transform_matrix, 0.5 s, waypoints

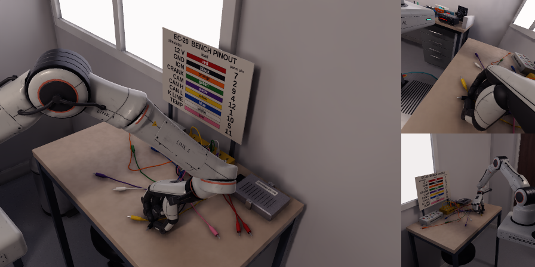R 481 -221 -2, -31 5 -95, 15 99 0, 0, tips 25 58 155, 25 89 155, 9 62 106, -14 57 93, -31 56 85. Base. Camera 54 -709 778, 64 52 -57, 66 -75 6
matrix: -0.939 0.155 -0.306 0.481 0.146 0.988 0.052 -0.221 0.310 0.004 -0.951 -0.002; gripper: 0.000; thumb: 0.025 0.058 0.155; index: 0.025 0.089 0.155; middle: 0.009 0.062 0.106; ring: -0.014 0.057 0.093; little: -0.031 0.056 0.085
base: 0.000 0.000 0.000

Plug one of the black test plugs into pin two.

matrix: -0.938 0.156 -0.310 0.482 0.147 0.988 0.053 -0.221 0.315 0.004 -0.949 -0.006; gripper: 0.001; thumb: 0.028 0.081 0.140; index: 0.029 0.066 0.144; middle: 0.009 0.062 0.098; ring: -0.014 0.057 0.088; little: -0.029 0.057 0.079
